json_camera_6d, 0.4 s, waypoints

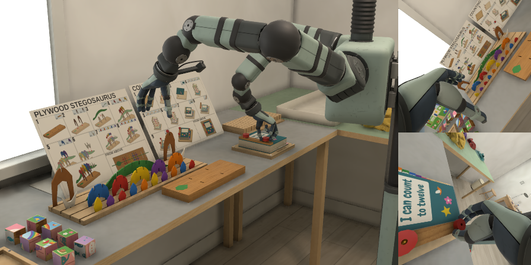R 258 21 2043, 1 96 29, 100 -1 0, 22, tips 12 20 104, 20 55 105, 4 55 105, -8 36 47. L -112 -58 1438, 0 96 29, 68 21 -70, 81, tips 13 10 103, 18 -89 104, 3 -89 105, -11 -90 102. Base. Camera 694, 0 -96 -30
{"right": {"position": [0.258, 0.021, 2.043], "rotation": [0.003, -0.287, 0.958, 1.000, -0.005, -0.005], "gripper": 0.022, "thumb": [0.012, 0.020, 0.104], "index": [0.020, 0.055, 0.105], "middle": [0.004, 0.055, 0.105], "ring": [-0.008, 0.036, 0.047]}, "left": {"position": [-0.112, -0.058, 1.438], "rotation": [0.729, -0.200, 0.655, 0.685, 0.208, -0.699], "gripper": 0.081, "thumb": [0.013, 0.010, 0.103], "index": [0.018, -0.089, 0.104], "middle": [0.003, -0.089, 0.105], "ring": [-0.011, -0.090, 0.102]}, "base": [0.000, 0.000, 0.000]}

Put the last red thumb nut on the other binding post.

{"right": {"position": [0.259, 0.019, 2.043], "rotation": [-0.699, -0.199, 0.686, 0.715, -0.204, 0.669], "gripper": 0.034, "thumb": [0.012, 0.015, 0.104], "index": [0.020, 0.062, 0.105], "middle": [0.004, 0.062, 0.105], "ring": [-0.008, 0.035, 0.050]}, "left": {"position": [-0.113, -0.058, 1.437], "rotation": [0.729, -0.199, 0.655, 0.685, 0.208, -0.699], "gripper": 0.081, "thumb": [0.013, 0.010, 0.103], "index": [0.018, -0.089, 0.104], "middle": [0.003, -0.089, 0.105], "ring": [-0.011, -0.090, 0.102]}, "base": [0.000, 0.000, 0.000]}
